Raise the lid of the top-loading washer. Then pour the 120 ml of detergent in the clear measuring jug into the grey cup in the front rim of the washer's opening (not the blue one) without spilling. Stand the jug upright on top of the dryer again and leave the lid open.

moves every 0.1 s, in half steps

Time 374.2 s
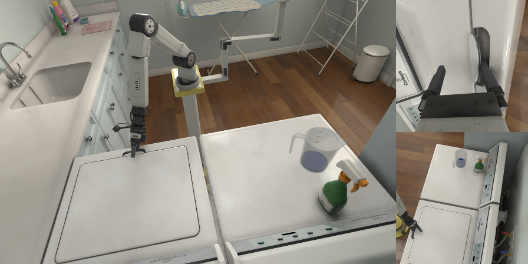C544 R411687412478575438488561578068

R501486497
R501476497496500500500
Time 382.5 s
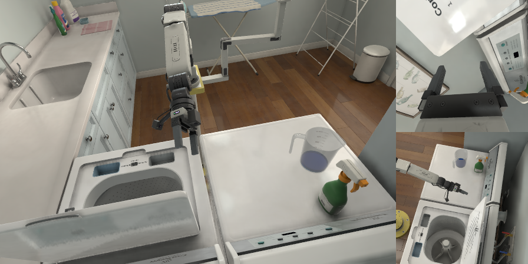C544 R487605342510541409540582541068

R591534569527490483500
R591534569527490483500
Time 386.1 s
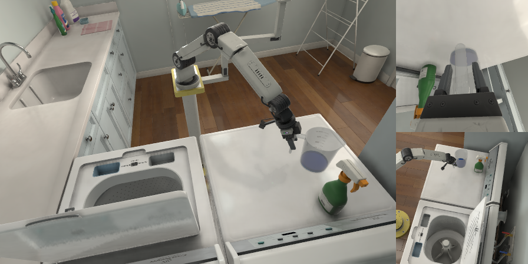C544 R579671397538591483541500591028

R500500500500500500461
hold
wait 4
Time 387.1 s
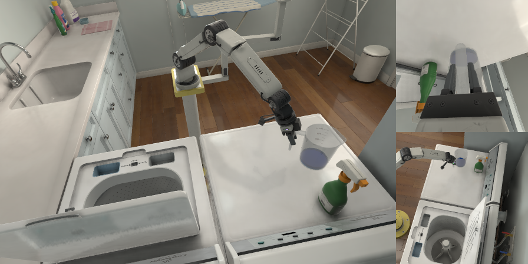C544 R577665398537591484540500592022

R404468508502494508500
R392476510502494508500
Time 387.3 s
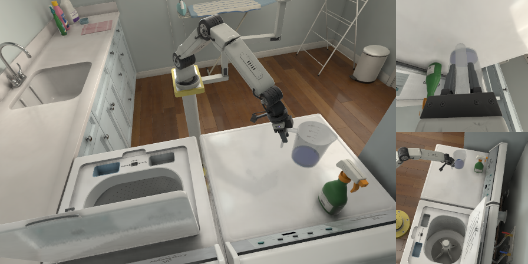C544 R567662398535593485538500592022

R388484510505494509500
R387486509505494509500
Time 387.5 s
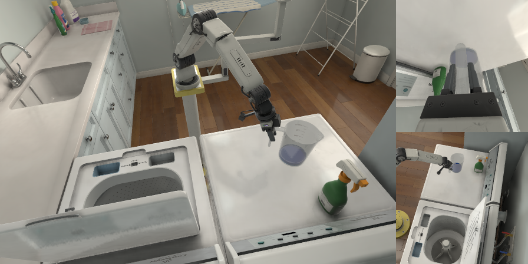C544 R555660400532594488536500593022

R385488510502494508500
R385488510502494508500
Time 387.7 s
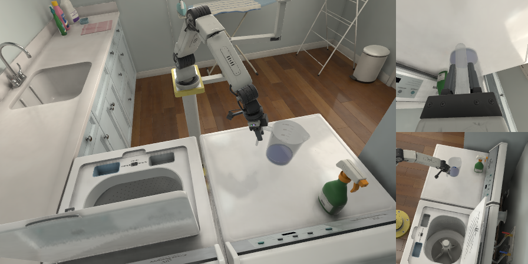C544 R543659400529595490534500594022

R387486509503492510500
R386486507503492510500
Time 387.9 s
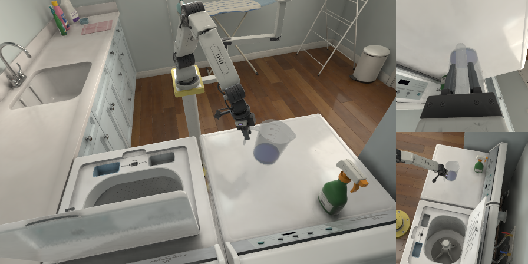C544 R532658401525596492531500595022

R384488508502494508500
R385488510502494508500
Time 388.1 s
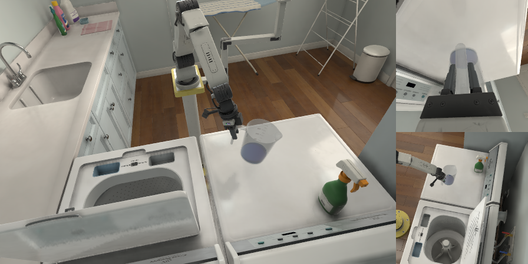C544 R519657402522597493529500596022

R387488509503492510500
R386488507503492510500
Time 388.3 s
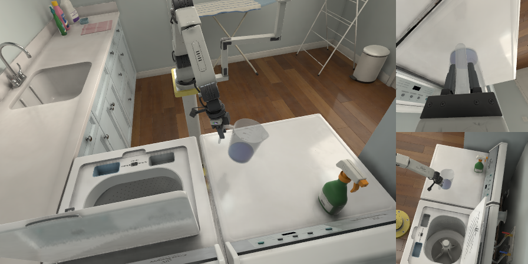C544 R508655403519598495526500596022

R384488508503494510500
R384488508501494511500
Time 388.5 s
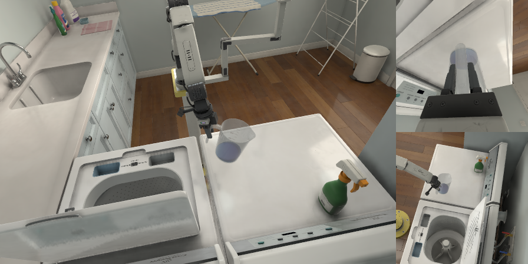C544 R495654404515599497524500597022

R386488507502494512500
R386488507502492512500
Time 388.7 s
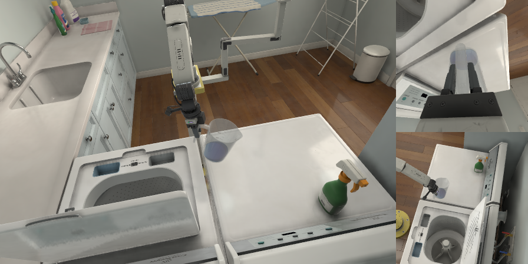C544 R483653405510599498522500598022

R386488507502492512500
R384490508502494512500
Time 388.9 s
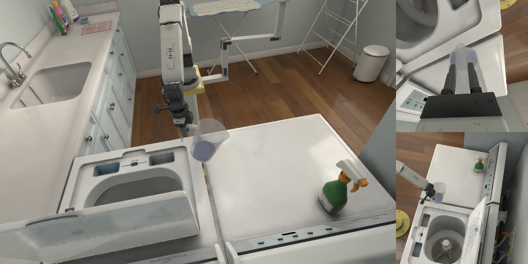C544 R472652405506600499519500598022

R383490506502494512500
R383490506502492512500
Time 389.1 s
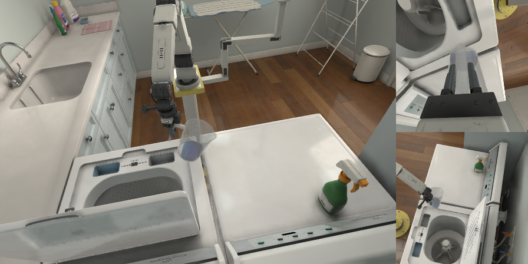C544 R459651406501600500517500599022

R386490507503492514500
R386490507501494515500
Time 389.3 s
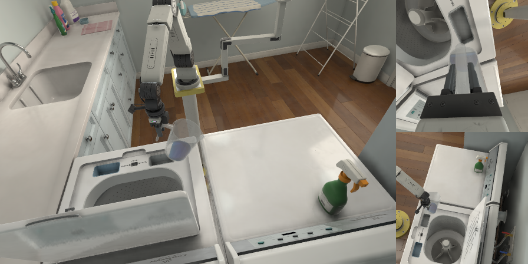C544 R447650407496600501514500599022

R383492506501494518500
R381492507501492518500
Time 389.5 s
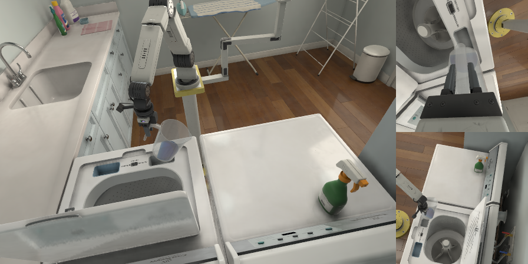C544 R435650408489599501512500599022

R383492506502492521500
R383492506502492524500
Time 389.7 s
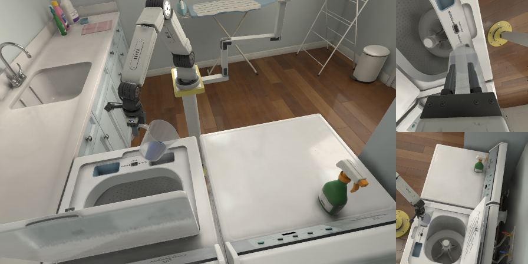C544 R423649409482598502508500600022

R390492507502492529500
R401492506501492531500
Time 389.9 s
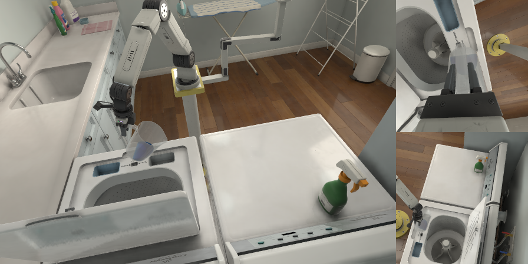C544 R411648409472596502506500600022

R429494504501494531500
R460496501500496530500
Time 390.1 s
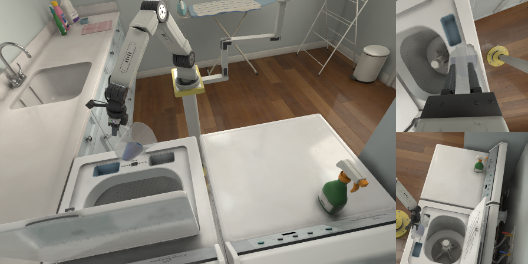C544 R402648410460592501503500600022

R487496500501498522500
R501496497500498516500
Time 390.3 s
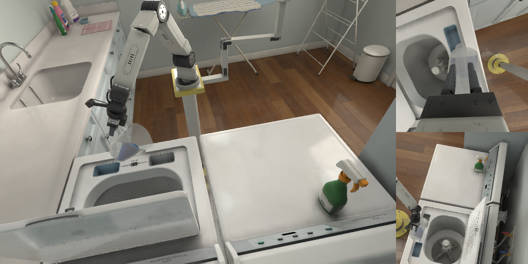C544 R400648410452588501502500600022

R504498500500500509500
hold
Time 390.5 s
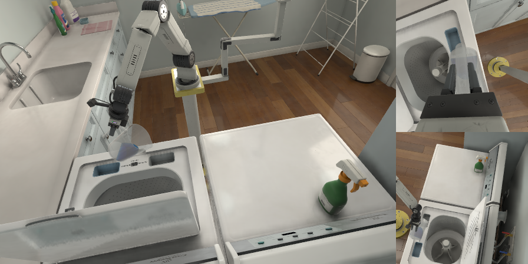C544 R401647410449586501502500600022

R502498499
hold
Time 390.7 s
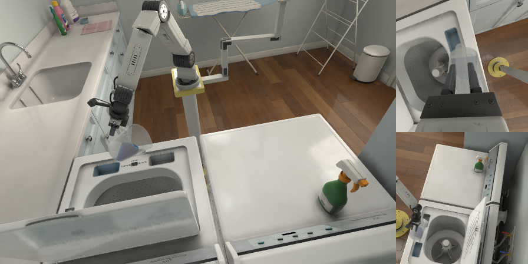C544 R401647410448586501502500600022

hold
R507498501501500506500
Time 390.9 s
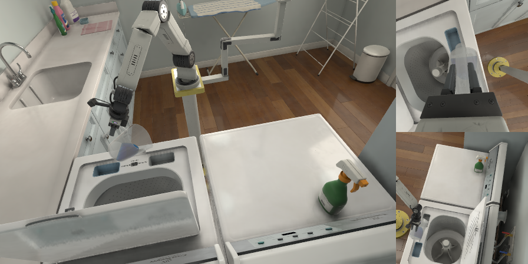C544 R401647410449586501502500600022

R513498500500500513500
R521500500500500521500
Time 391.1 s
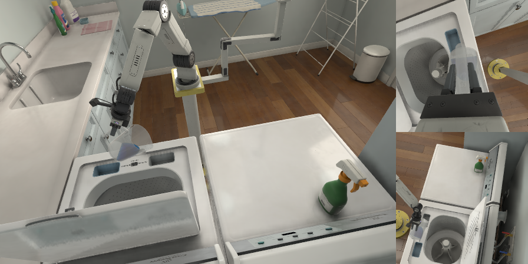C544 R402647410444583501502500600022

R522500499501500522500
R522502499501500522500
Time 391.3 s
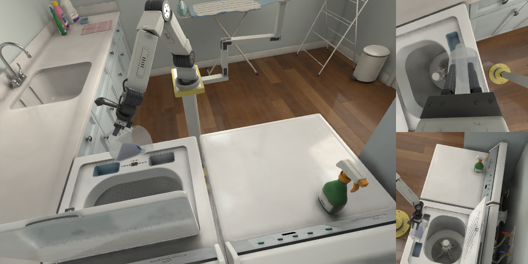C544 R404647410437578501502500600022

R521502500501500518500
R519502501501500515500
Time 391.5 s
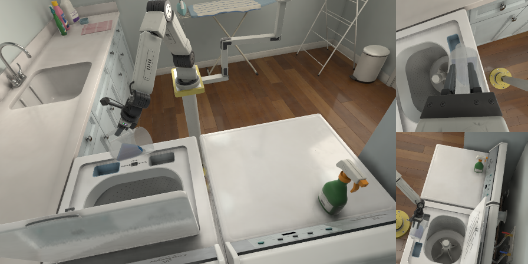C544 R407648410432573501502500600022

R515502499500500513500
R515504499500500513500
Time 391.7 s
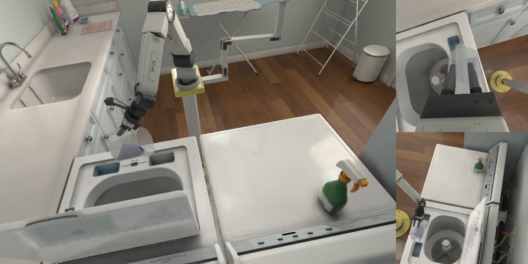C544 R408648410428570501502500600022

R513504500499500512500
R514502501501500511500
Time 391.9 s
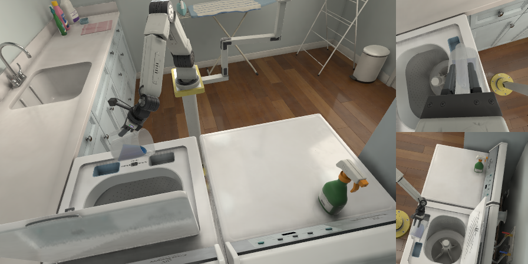C544 R410649410425566501502500600022

R515502499501500511500
R515504499500500513500
